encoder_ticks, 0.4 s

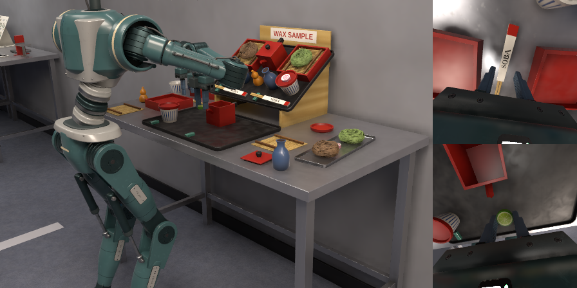R joints 62 45 -73 124 -109 98 76, 355 -149 106, 1 0 -100, 0 -100 0, 33. L joints 73 25 -78 40 76 -81 104, 621 282 44, 1 0 -100, 100 -2 1, 40. Torso joints 427. Base. Camera -827 -1615 606, 61 72 -33, 75 -66 -3
2755,2556,1216,3462,812,3160,2908,33,2878,2327,1165,2505,2911,1126,3229,40,427,0,0,2048

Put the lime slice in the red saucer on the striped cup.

2816,2287,1141,3351,807,3183,3074,30,2878,2327,1165,2505,2911,1127,3228,40,428,0,0,2048
